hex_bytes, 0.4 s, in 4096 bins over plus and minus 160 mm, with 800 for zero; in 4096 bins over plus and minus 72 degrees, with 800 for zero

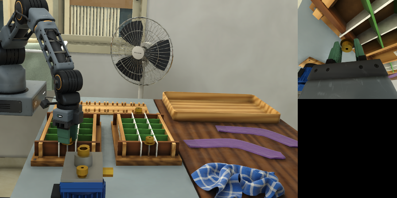R -234 473 1159, 0 100 0, 33 0 94, 36. Base. Camera 563, 2 27 96, 100 -7 0

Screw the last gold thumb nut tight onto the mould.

8038068038028002F59F0800800800
